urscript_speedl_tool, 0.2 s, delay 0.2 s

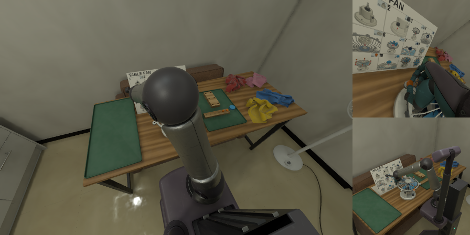R -122 544 516, 2 100 4, 47 -5 88, 3, tips 19 34 107, 18 58 109, 7 45 63, -10 43 56, -22 42 51. Base. Camera 708, 0 79 62, 100 0 0

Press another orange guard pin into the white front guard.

speedl(in_tool([0.010, 0.002, -0.032, 0.00, 0.00, 0.00]), a=5)
rq_move(255)
set_thumb([0.000, 0.000, 0.000])
set_index([0.000, 0.000, 0.000])
set_middle([0.000, 0.000, 0.000])
set_ring([0.000, 0.000, 0.000])
set_little([0.000, 0.000, 0.000])
set_base([0.000, 0.000, 0.00])
